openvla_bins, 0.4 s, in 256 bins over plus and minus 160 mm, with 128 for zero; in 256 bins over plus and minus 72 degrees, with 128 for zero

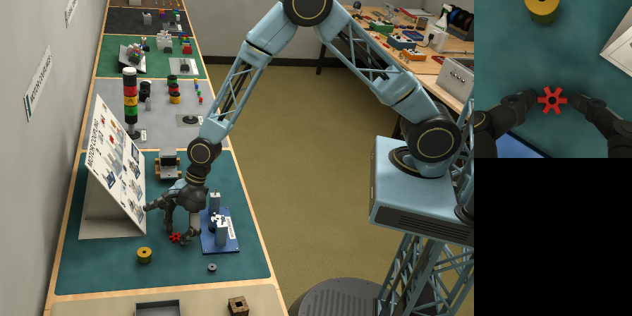R -179 222 1283, -33 88 33, -66 -47 59, 42, tips 0 -34 176, 30 125 157, 0 31 178, -30 125 157. Camera 930, 10 -83 -55

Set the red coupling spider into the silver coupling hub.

128 127 128 128 128 128 35 128 130 128 128 128 128 128 125 127 128 128 128
